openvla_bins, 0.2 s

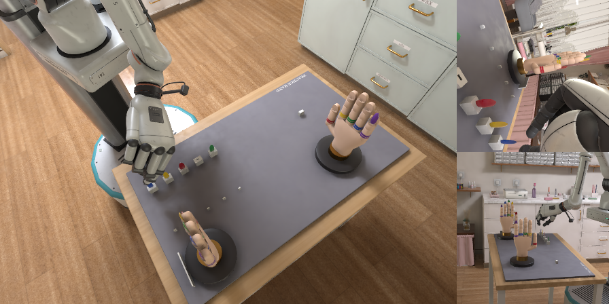R -214 56 644, -42 81 42, 51 59 -62, 4, tips 22 48 177, 22 84 178, 9 62 106, -14 57 94, -31 55 85. Base. Camera 1373, -8 -52 -85

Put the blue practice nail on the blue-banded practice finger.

127 130 130 127 128 128 7 128 128 128 128 128 128 128 128 128 128 128 128 128 128 128 128 128 128
